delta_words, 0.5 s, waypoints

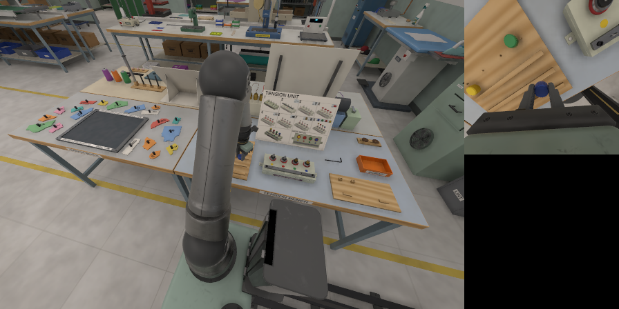R 43 650 531, -1 100 1, 72 1 -70, 27. Base. Camera 736, 0 77 64, 100 0 0

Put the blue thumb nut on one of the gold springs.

R right 187 up 22 near 11 tipright 1 close 7
